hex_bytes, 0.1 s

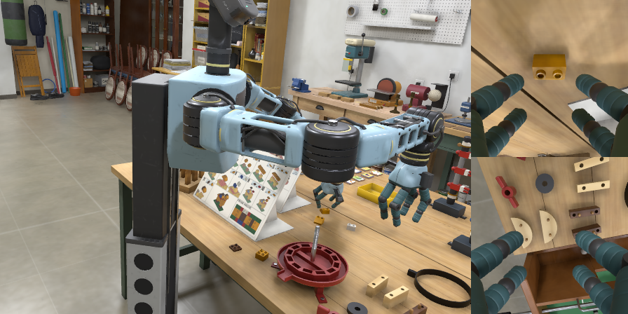R 420 401 824, 0 100 0, 90 0 44, 46, tips 19 -31 131, 19 31 132, -19 31 131, -19 -31 131. L 424 676 1464, -5 91 42, -99 0 -12, 45, tips 19 31 131, 19 -31 131, -19 -30 131, -19 30 131. Base. Camera 1501, 2 33 94, 100 -7 0

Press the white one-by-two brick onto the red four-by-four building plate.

80080080080080080098680080080080080080080080080080080080080280882C80080080098E800800800800800800800800800800800800800800800
